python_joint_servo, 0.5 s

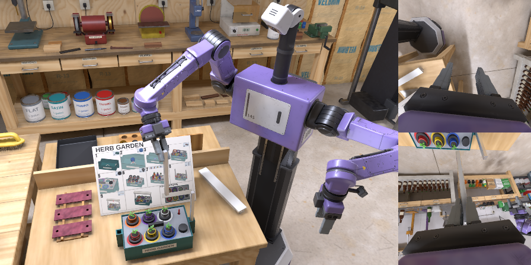R joints 149 -11 -14 93 92 -78 -86, 591 -140 398, 27 65 -71, -92 39 1, 13. L joints 143 81 45 114 -42 -115 10, 430 386 313, 0 0 -100, 85 53 0, 54. Torso joints 840. Base. Camera 1244 473 1152, -66 -47 -59, -61 79 4
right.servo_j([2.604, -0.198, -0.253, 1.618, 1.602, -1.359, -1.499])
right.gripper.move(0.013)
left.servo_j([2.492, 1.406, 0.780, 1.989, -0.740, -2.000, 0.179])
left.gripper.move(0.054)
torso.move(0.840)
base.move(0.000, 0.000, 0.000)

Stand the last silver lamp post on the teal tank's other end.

right.servo_j([2.574, -0.241, -0.105, 1.693, 1.497, -0.438, -1.264])
right.gripper.move(0.006)
left.servo_j([2.492, 1.407, 0.780, 1.987, -0.740, -2.000, 0.177])
